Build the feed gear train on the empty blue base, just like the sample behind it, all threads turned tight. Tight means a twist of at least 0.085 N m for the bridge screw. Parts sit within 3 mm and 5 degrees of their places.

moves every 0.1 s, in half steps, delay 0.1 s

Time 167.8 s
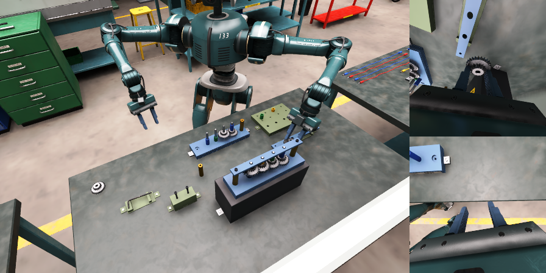C546 R430667432521594473421500439046e386596511 L573671406466591475560500420033e635615479

L397478528500508500500
L397478526500508500500
L395478525499506502500
L395480525499506502500
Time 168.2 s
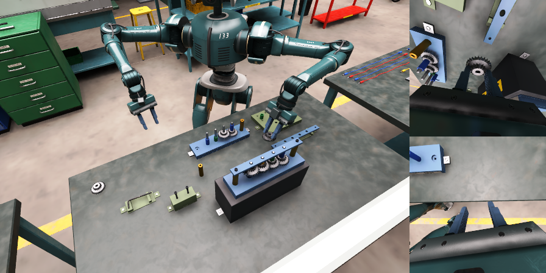C546 R430667432521594473421500439046e386596511 L551667411465591476556500417033e630613467

L397480526500506500500
L397478526500508500500
L397478526499508502500e437482423
L395482525499508502500
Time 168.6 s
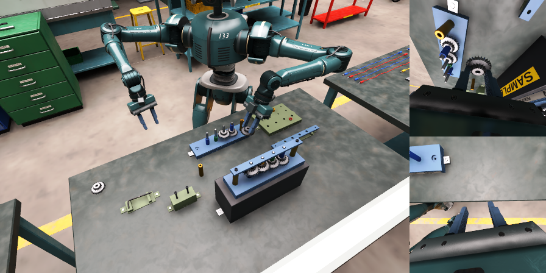C546 R430667432521594473421500439046e386596511 L531663416464591478552500415033e622612454

L397484526500506500500
L402490525500506500500
L411494522499506502500
L439504514499504502500e444494465
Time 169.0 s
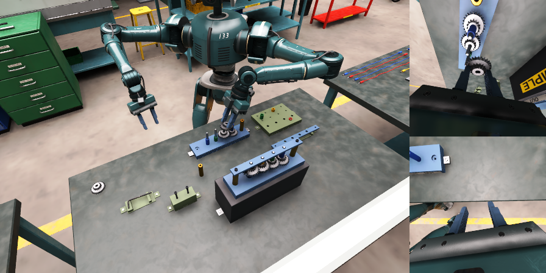C546 R430667432521594473421500439046e386596511 L507660422463591480547500412033e601608435

L465512510e468496481
L486514504
L496510501
hold
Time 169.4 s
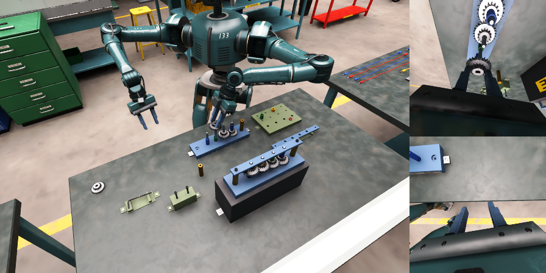C546 R430667432521594473421500439046e386596511 L500663424462590481546500411033e596608433

hold
hold
hold
hold
L500506500500492500500
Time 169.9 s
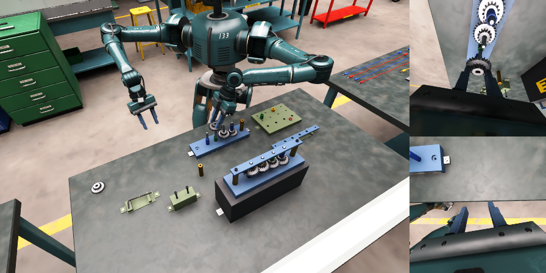C546 R430667432521594473421500439046e386596511 L500663424462590481546500411033e596608433

L500510500500486500500
L500512500500488500500
L500508500
L500510500
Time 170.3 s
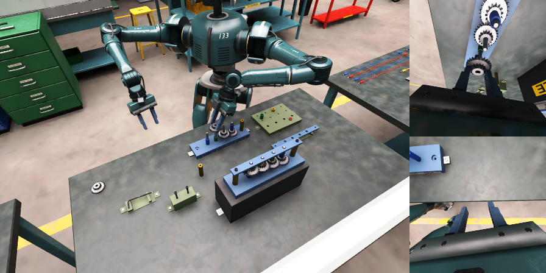C546 R430667432521594473421500439046e386596511 L500665424464591478553500415033e595609432

L500514500
L500528500
L500540500
L500546500
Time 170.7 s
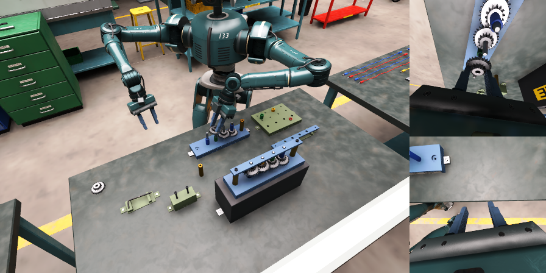C546 R430667432521594473421500439046e386596511 L500671424464591478553500415033e594612432

L500542500
L499528502
L501516503
hold
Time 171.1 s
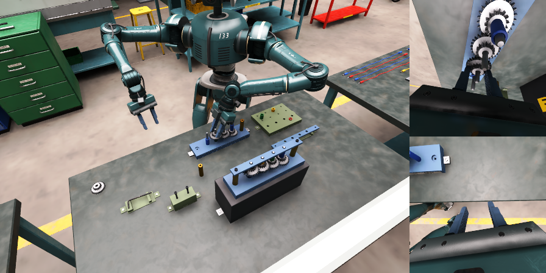C546 R430667432521594473421500439046e386596511 L500678424464590478553500415033e594615431

L500502500
hold
hold
L500502500500500500513
hold
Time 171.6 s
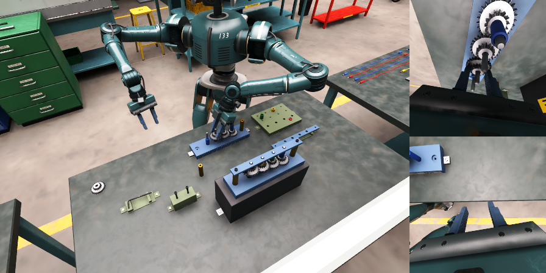C546 R430667432521594473421500439046e386596511 L500678424464590478553500415037e594616431

hold
hold
L500490500
L500472500
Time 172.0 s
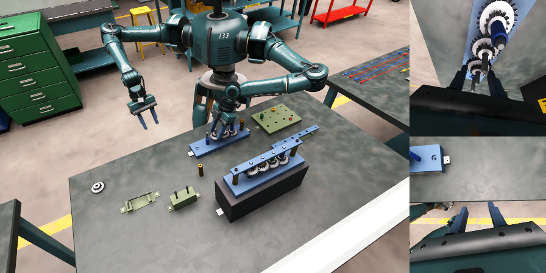C546 R430667432521594473421500439046e386596511 L500678424464590478553500415046e594615431

Re500500500 L496450501e500470500
L491434501e492460498
L489434503
L489450501
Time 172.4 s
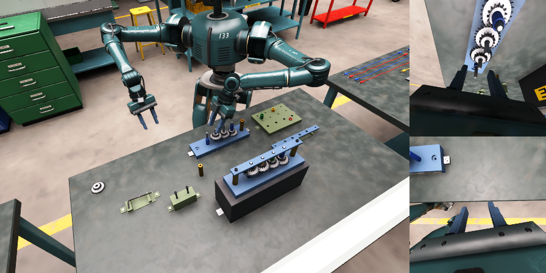C546 R430667432521594473421500439046e386596511 L499665424463590478553500415046e593609431

L494472500
L496488499
hold
L500500500
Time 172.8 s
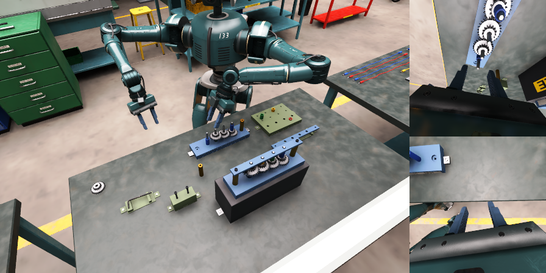C546 R430667432521594473421500439046e386596511 L498662424464590478552500415046e592607431

hold
B500499503
B502496510
B503491520
B505486532
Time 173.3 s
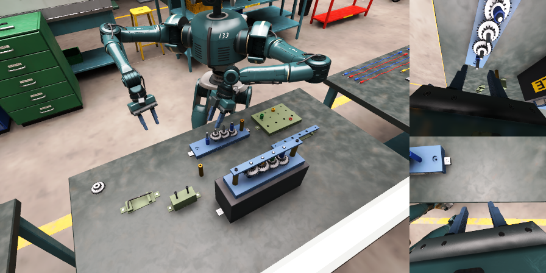C546 R431667429521594473422500437046e385596507 L499662424464590477555500416046e594607433

B507482543
B509479552
B510476560
B512473568
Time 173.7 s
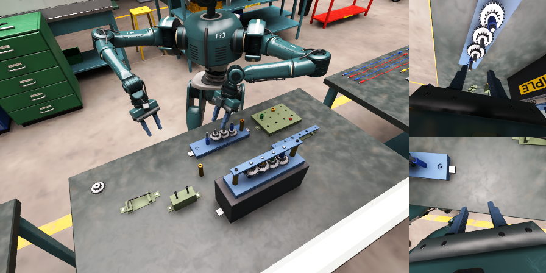C546 R438667418525594477433500426046e381596489 L506662423468590472566500425046e598607446

B513470574
B514469577
B514468580
B514467581
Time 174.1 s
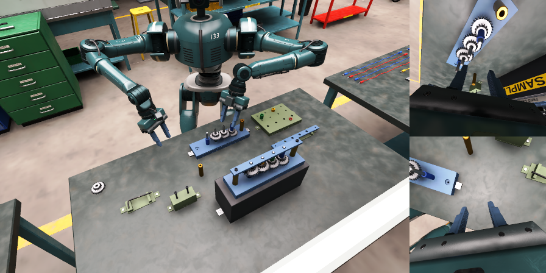C546 R451667404530594483451500413046e381596460 L517662423475590465582500442046e602607467

B514467581
B514468579
B514470575
B513472571
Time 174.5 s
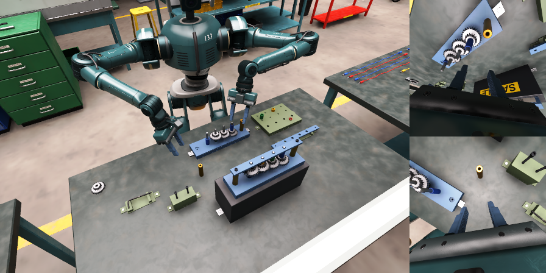C546 R469667392533594490472500404046e387596430 L528662427484590460593500462046e600607488

B511474565
B509477556
B508481547
B506485538
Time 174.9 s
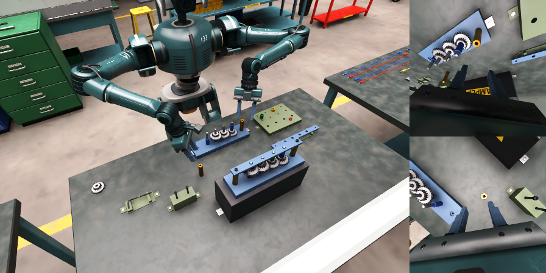C546 R483667386534594496489500401046e396596410 L535662430491590458598500479046e596607504

B504489528
B502493517
hold
hold
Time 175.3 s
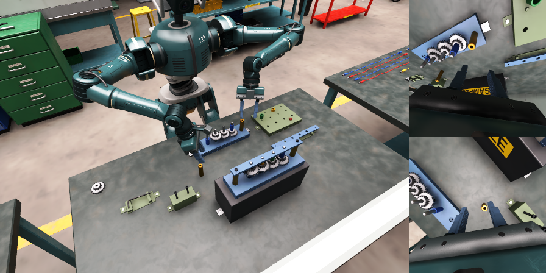C546 R488667385534594498495500400046e399596403 L538662432493590458599500485046e594607509

R499502497500494506484 B500500500
R497506497498486514500
R496510494498480520500
R494512494498476525500
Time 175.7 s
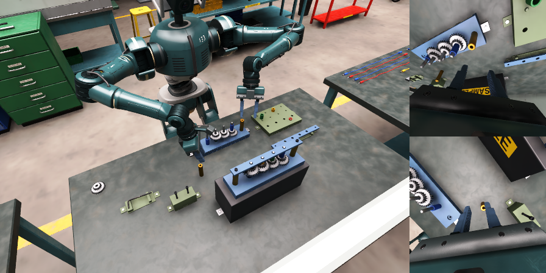C546 R487668384526597500504499400030e403596403 L538662432493590458599500485046e594607509

R492510493498474527500
R492510491496474526500
R494510494496476524500
R494510494497478522500
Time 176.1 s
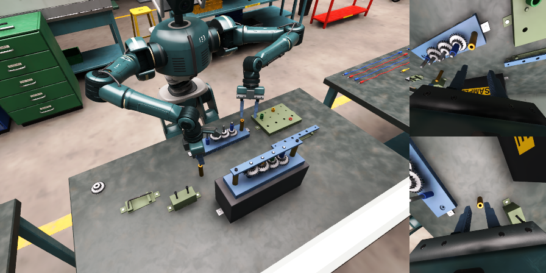C546 R486671383508600501522499403030e413595402 L538662432493590458599500485046e594607509

R496514494497484516500
R497518495498492508500
R499518497
R499512497
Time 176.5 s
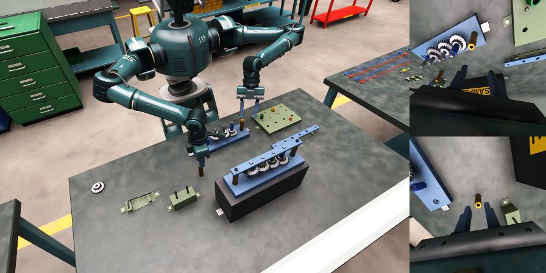C546 R485674382500600500530500405030e417596401 L538662432493590458599500485046e594607509

R501506498
hold
hold
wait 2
R498510499
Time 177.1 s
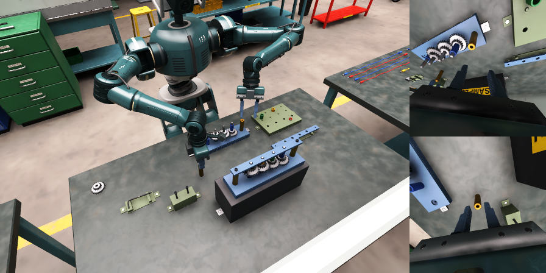C546 R485675382500600500530500404030e417597401 L538662432493590458599500485046e594607509

R497520501
R497530501
R500530500
R500522500
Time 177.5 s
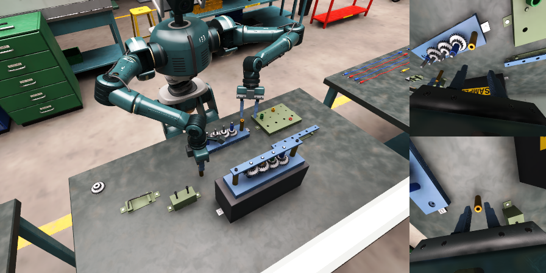C546 R485680382500600500530500404030e417599401 L538662432493590458599500485046e594607509

R500510500
R500504500
hold
R500500500500500500470
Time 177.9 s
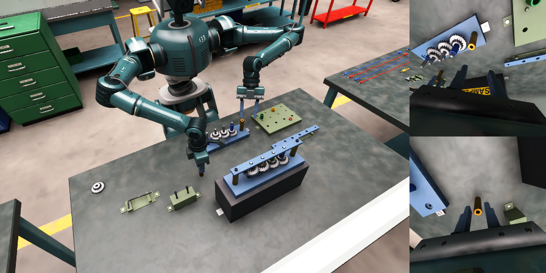C546 R485682382500600500529500404030e418600400 L538662432493590458599500485046e594607509

R500500500
hold
hold
hold
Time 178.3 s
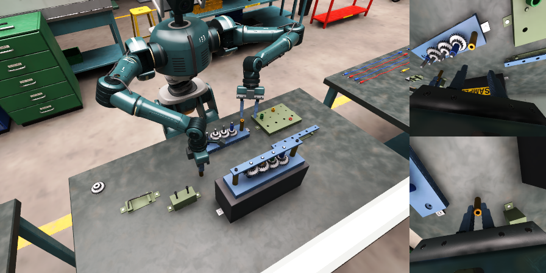C546 R485682382500600500529500404016e418600400 L538662432493590458599500485046e594607509

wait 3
R496488518500496500500 L515508519509500499479
R493474540500494500500e484474505 L531516540518500497500
R491458562500490500500e479464508 L548524560527498496500
R488452576502488501500e478462510 L558532569531498495500
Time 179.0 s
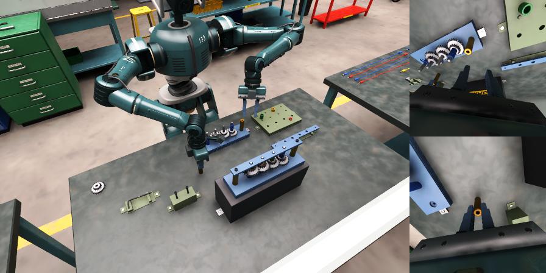C546 R484678387500600499532499405016e415596401 L542664437494594465599500485027e595607513

R488454584502488501500 L562540575535498495500
R487460586502488501500 L560544574535498495500
R486470582500486500500 L554542568533498494500
R488482570500488500500 L545538556529500495500
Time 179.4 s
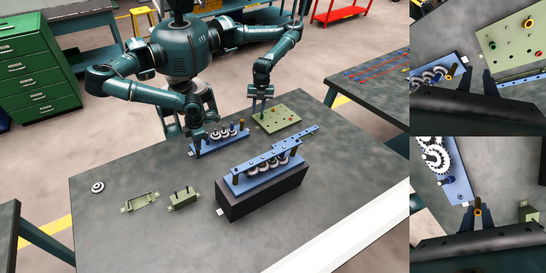C546 R481669405500600500541500409016e411589403 L555672453498599489599500486025e597609521

R493498548502492501500 L530534537518500497500
R498508527 L515528518
R499512510 L504520506
R499508502 L502510501
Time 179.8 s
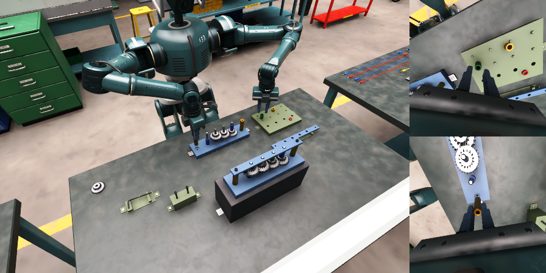C546 R480669414500600500546500411016e411589403 L560679460500600500599500486025e597611524

R500504500 L500504500
hold
hold
hold
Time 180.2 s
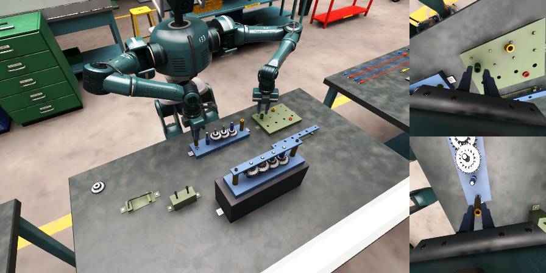C546 R480670414500600500546500411016e411589403 L560680460500600500599500486025e597612524

hold
R503510499 L501510498
R503520499 L499520497
R503524499 L499528497
R500522500 L500530500
R500518500 L500520500
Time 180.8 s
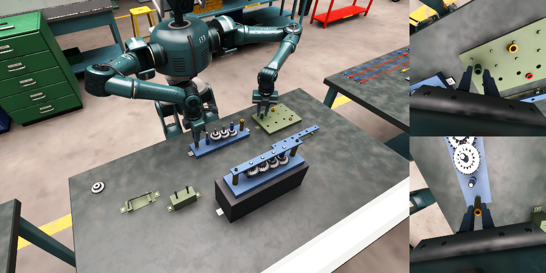C546 R480674413500600500546500411016e412592402 L560684459500600500599500486025e597614523

R500514500e508498501 L500510500500500500475
R500510500e508496501 Le499494496
R500506500e506502500 L502502501
hold
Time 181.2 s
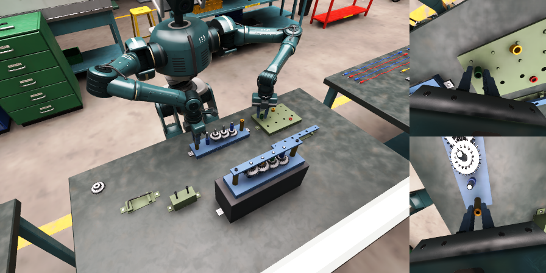C546 R480677414500600500546500411016e413592402 L560687459500600500599500486025e597613522

hold
R500502500
hold
hold
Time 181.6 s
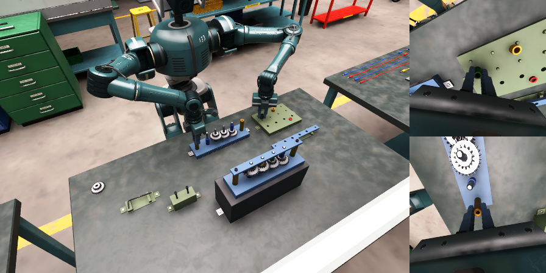C546 R480677414500600500546500411016e413592402 L560687459500600500599500486015e597613522

hold
R500502500500500500514
hold
hold
hold
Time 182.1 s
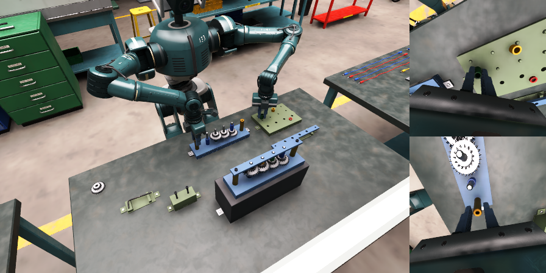C546 R480677413500600500546500411030e413592402 L560687459500600500599500486015e597613522

R489496496500500500516 L496488499
R467490485 L489468494500502500500
R441484475 L476452484500512500500
R421480464 L458448474500524500500
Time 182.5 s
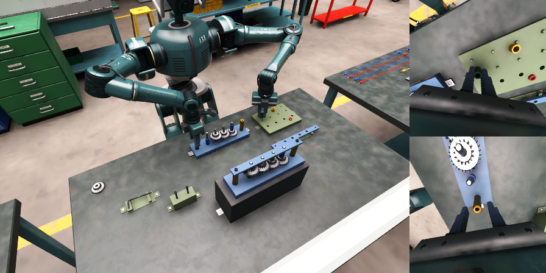C546 R476676412500600500546500411046e406592403 L559682458500600500599500485015e597612521

R408480460 L444448465501534498500
R404482459 L436450458501536498500
R404486459e397528538 L432454457500538500500e476472423
R404488459e404536543 L433460460501538503500
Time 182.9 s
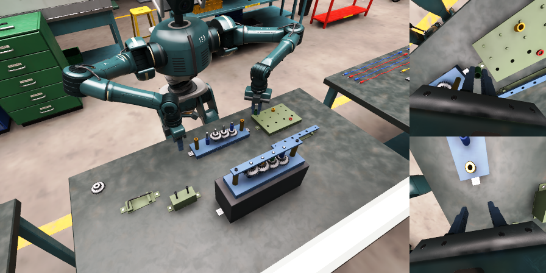C546 R457672403501600500546500411046e383595410 L547671451501600500592499462015e593607506

R404490459e413530548 L437468461502536501500
R405490457e420528552 L438470459500536500500
R405492457e428538553 L436474458500538500500
R404492459e437544551 L435478460500538500500
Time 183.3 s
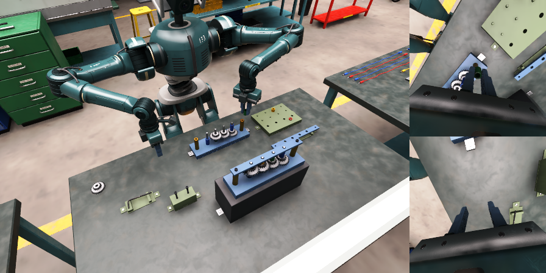C546 R439670396501600500546500411046e369600418 L535665443500600500581500441015e588603495

R404490459e448534550 L435486460499536502500
R402490458 L434492458499536502500
R405490457 L437496461500536500500
R405492457 L446498466500534500500
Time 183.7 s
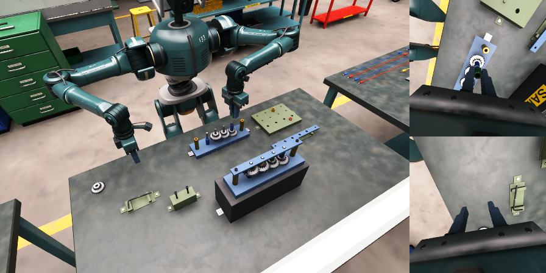C546 R416668386501600500546500411046e355609431 L519662434500600500559500419015e576602478

R406492459 L460506474500526500500
R406492459 L476514484
R405496457 L488516492497504501500
R404500459 L495512496
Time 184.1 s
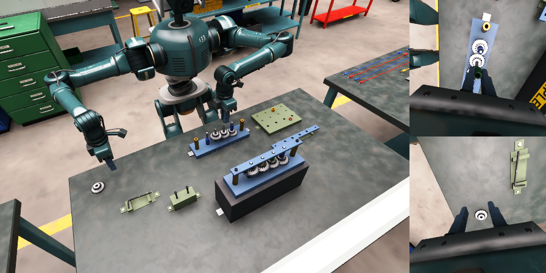C546 R396666377501600500546500411046e351613437 L511663429500600500546500411015e571603473

R417504465 L498508499500500500500
R437508473
R462506481
R484502491
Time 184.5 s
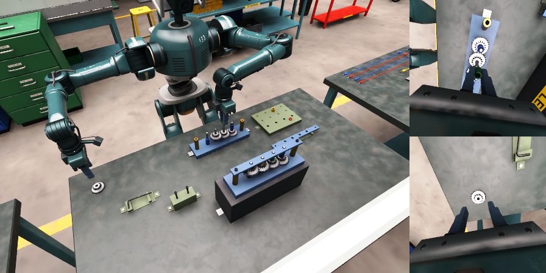C546 R381667371501600500546500411046e350614439 L511665429500600500546500411015e571604473

hold
hold
hold
hold
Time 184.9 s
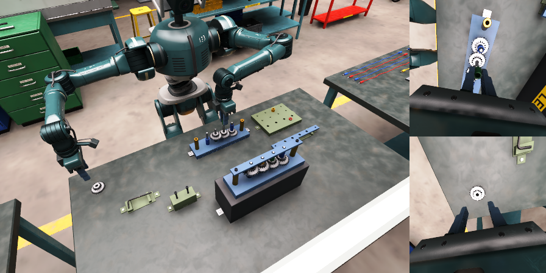C546 R379668370500600500546500411046e351613439 L511665429500600500546500411015e571604473

L499506502
L497512503
L497514503
L499510502
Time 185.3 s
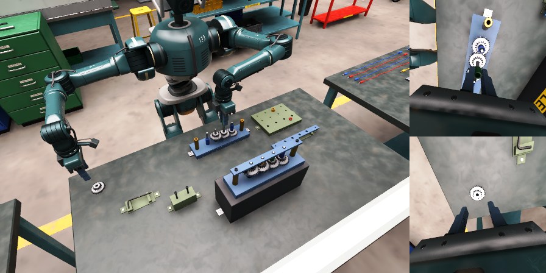C546 R379668370500600500546500411046e351613439 L510666429500600500546500411015e571605472

L500510500
L500514500
L500524500
L500534500
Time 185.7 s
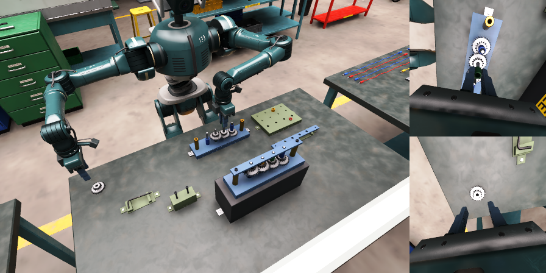C546 R379667370500600500546500411046e351613439 L510670429500600500546500411015e571606472

L500536500
L500530500
L500522500
L500516500
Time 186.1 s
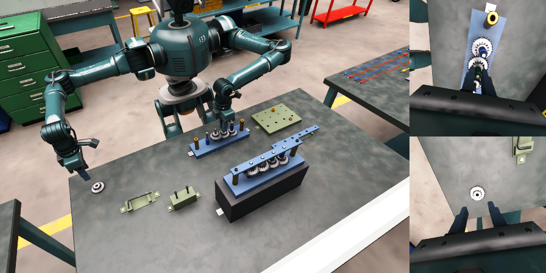C546 R379667370500600500546500411046e351613439 L510676429500600500546500411015e571610472

hold
hold
L500502500500500500510
hold
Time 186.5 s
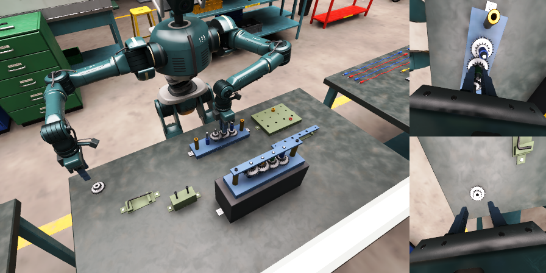C546 R379668370500600500546500411046e351613439 L510677429500600500546500411021e571610472

hold
hold
L500494500
L500472500
L505448504
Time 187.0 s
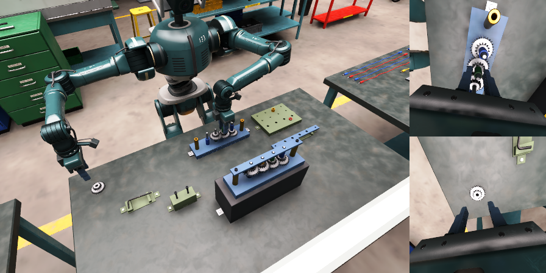C546 R379668370500600500546500411046e351613439 L510676429500600500546500411025e571609472

L531442521500494500500
L563454539500488500500
L584474552500486500500
L590494559502484501500
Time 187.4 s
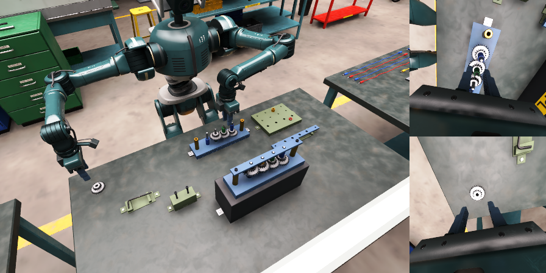C546 R379668370500600500546500411046e351613439 L519666435500600499551499414025e581604482

L590508560502482501500e560502593
L590516560500482500500e554504599
R500500500 L590520560500482500500e547510603
L592522559502484501500e538514605
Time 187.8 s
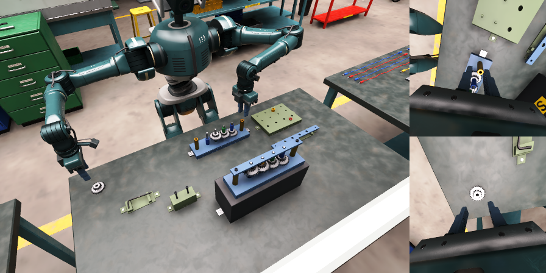C546 R379668370500600500546500411046e351614439 L538668447500600499561500421025e592606503

L592524559502484501500
L590524559501482498500
L588526560501482498500
L587526557500484500500
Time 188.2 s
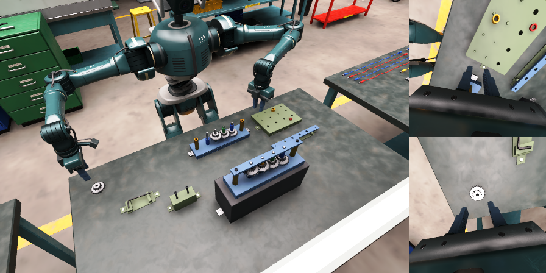C546 R379668370500600500546500411046e351613439 L558673460500600500571500429025e597610527

L583530554500484500500
L576532550503486499500
L552530534503490499500
L528526517
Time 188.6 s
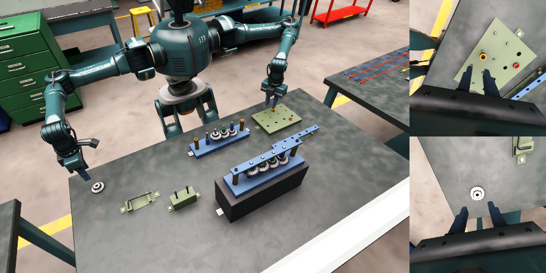C546 R379668370500600500546500411046e351613439 L573678470500600500577500437025e597612541

L511518506500498500500
L504512501
L500506500
hold
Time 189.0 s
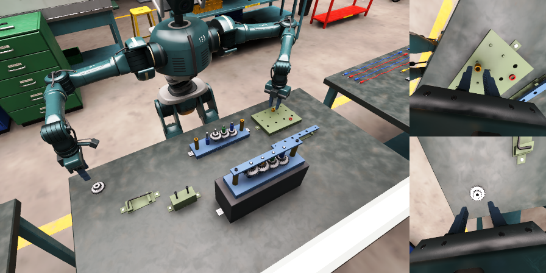C546 R379668370500600500546500411046e351613439 L577683472500600500579500439025e596613544

L500500500
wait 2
L500506500
L500514500
L500518500
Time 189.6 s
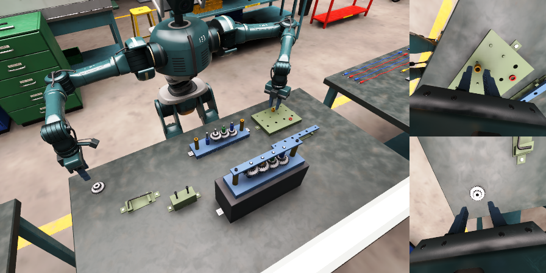C546 R379668370500600500546500411046e351613439 L577683472500600500579500439025e596613544

L500520500
L500514500
L500508500
hold
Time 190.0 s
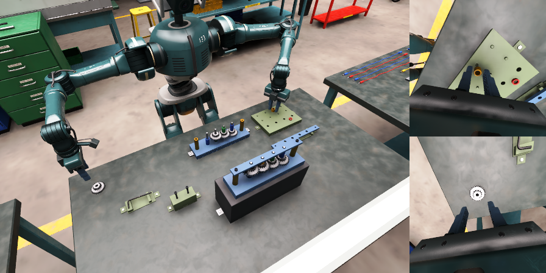C546 R379668370500600500546500411046e351613439 L578687472500600500579500439025e596614543

hold
L500500500500500500475
hold
hold
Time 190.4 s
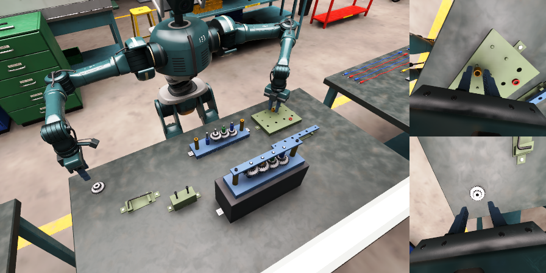C546 R379668370500600500546500411046e351613439 L578687472500600500579500439016e596614543

hold
hold
hold
R500524500 L495474496
R500550500 L486448491
